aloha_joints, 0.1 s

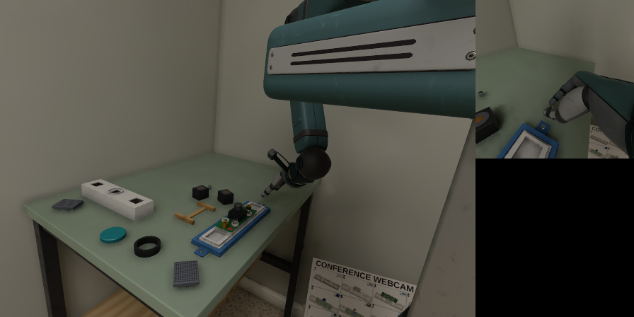R joints 21 84 127 -83 50, 418 -101 838, 54 29 -79, 51 -86 4, 3, tips 16 33 124, 16 57 125, 6 44 66. Torso joints 832. Base. Camera -107 387 1133, 79 -55 -26, -55 -83 8
[0.371, 1.470, 2.210, -1.454, 0.881, 0.03, 0.016, 0.033, 0.124, 0.016, 0.057, 0.125, 0.006, 0.044, 0.066, 0.832, 0.000, 0.000, 0.000]

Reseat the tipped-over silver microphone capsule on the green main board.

[0.417, 1.497, 2.159, -1.450, 0.974, 0.00, 0.016, 0.037, 0.123, 0.017, 0.054, 0.124, 0.006, 0.044, 0.066, 0.832, 0.000, 0.000, 0.000]
